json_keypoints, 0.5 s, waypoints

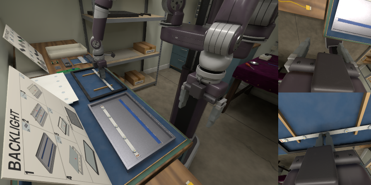R 341 -478 856, -6 2 -100, -25 -97 -1, 12. L 464 157 1012, 0 2 -100, -26 -97 -2, 94. Base. Camera 841 212 1306, -66 -50 -57, -63 78 5
{"right": {"points": [348.4, -481.0, 975.7, 345.2, -462.6, 856.1, 336.9, -493.8, 855.8]}, "left": {"points": [463.6, 154.8, 1131.5, 449.1, 101.8, 1010.6, 478.8, 211.8, 1012.5]}, "base": [0.0, 0.0, 0.000]}

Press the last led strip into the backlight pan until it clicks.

{"right": {"points": [348.3, -481.5, 999.5, 344.4, -465.4, 879.8, 337.5, -491.8, 879.6]}}
